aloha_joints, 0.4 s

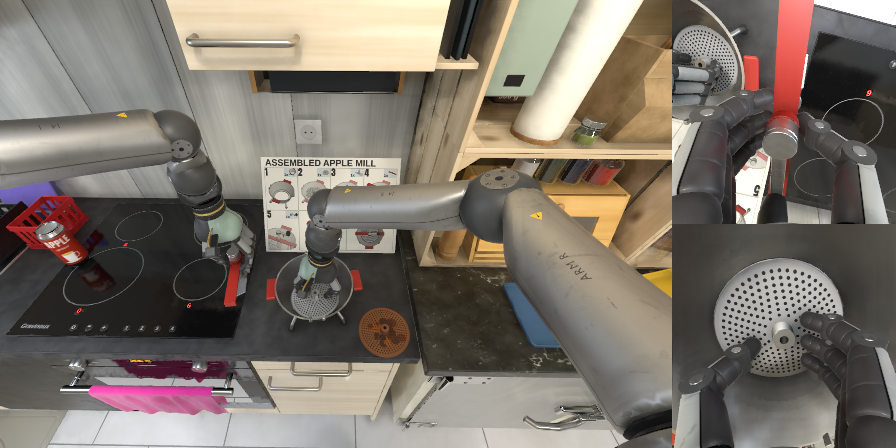R joints 86 2 -112 73 -61 2 92, 550 54 34, 4 12 -99, 34 93 12, 37, tips 0 -32 145, 23 24 146, 0 24 147, -23 23 147. L joints 107 42 -114 98 -73 15 63, 539 231 180, -5 -9 -99, -13 99 -8, 18, tips 0 19 144, 23 -16 146, 0 -17 146, -23 -17 146. Torso joints 896. Base. Camera 138 3 700, 71 0 -71, 0 -100 0
[1.859, 0.724, -1.985, 1.714, -1.273, 0.267, 1.108, 0.14, 0.000, 0.019, 0.144, 0.023, -0.016, 0.146, 0.000, -0.017, 0.146, -0.023, -0.017, 0.146, 1.498, 0.040, -1.950, 1.279, -1.057, 0.029, 1.611, 0.30, 0.000, -0.032, 0.145, 0.023, 0.024, 0.146, 0.000, 0.024, 0.147, -0.023, 0.023, 0.147, 0.896, 0.000, 0.000, 0.000]

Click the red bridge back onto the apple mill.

[1.829, 0.609, -1.923, 1.709, -1.269, 0.259, 1.226, 0.03, 0.000, 0.010, 0.141, 0.023, -0.012, 0.145, 0.000, -0.011, 0.144, -0.023, -0.012, 0.145, 1.606, 0.119, -1.876, 1.436, -1.147, 0.057, 1.677, 0.26, 0.000, -0.027, 0.145, 0.023, 0.023, 0.146, 0.000, 0.024, 0.147, -0.023, 0.024, 0.147, 0.893, 0.000, 0.000, 0.000]
